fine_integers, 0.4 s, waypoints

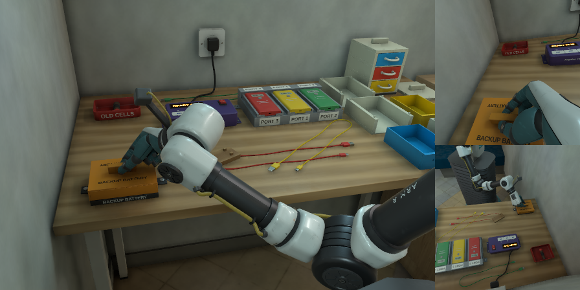R 608 -345 51, 65 29 -70, 36 -93 -5, 1, tips 15 36 124, 17 59 125, 7 45 63, -10 43 56, -22 42 51. Base. Camera 254 203 467, 24 -83 -50, -96 -29 2
60803,-34457,5097,-26987,-4772,-11108,62,1518,3621,12374,1679,5877,12514,657,4488,6251,-997,4291,5592,-2190,4200,5068,0,0,0

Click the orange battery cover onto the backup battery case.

60575,-34477,3887,-26995,-4765,-11056,0,2082,6226,11271,2055,3276,11308,652,4513,6328,-1009,4314,5582,-2154,4202,5058,7,-25,0
